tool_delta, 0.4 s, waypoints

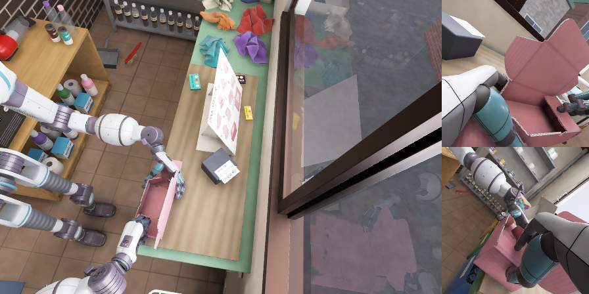R -182 1046 135, 31 91 28, 12 -33 94, 24, tips 22 28 153, 22 90 154, 8 54 90. L -140 1087 303, -23 37 -90, -97 -1 24, 119, tips 21 21 147, 29 -131 152, 6 -131 154. Base. Camera 1949, 10 90 43, 99 -11 0

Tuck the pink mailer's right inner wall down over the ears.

R503503512533499500478t501511498i501492499m500500494 L500500500500500500499t501499501i500500500m500500500
